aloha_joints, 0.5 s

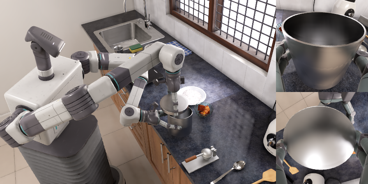R joints 128 -10 -100 53 119 -95 -51, 638 109 257, 0 -1 -100, -37 93 0, 119, tips 0 -74 146, 12 62 147, -12 62 147. L joints 89 36 -108 120 0 -105 -149, 633 151 107, 89 37 -28, 42 -90 15, 108, tips 0 63 147, 12 -62 148, -12 -61 148. Torso joints 189. Camera 867 -697 995, -35 71 -62, 93 35 -12
[1.553, 0.631, -1.884, 2.098, 0.001, -1.830, -2.596, 0.85, 0.000, 0.063, 0.147, 0.012, -0.062, 0.148, -0.012, -0.061, 0.148, 2.233, -0.168, -1.745, 0.919, 2.079, -1.658, -0.882, 0.94, 0.000, -0.074, 0.146, 0.012, 0.062, 0.147, -0.012, 0.062, 0.147, 0.189]

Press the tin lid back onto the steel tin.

[1.529, 0.586, -1.994, 2.068, -0.064, -1.849, -2.651, 0.74, 0.000, 0.022, 0.146, 0.012, -0.028, 0.149, -0.012, -0.029, 0.149, 2.112, -0.231, -1.803, 0.941, 2.016, -1.526, -0.826, 0.82, 0.000, -0.034, 0.152, 0.012, 0.027, 0.147, -0.012, 0.027, 0.147, 0.189]
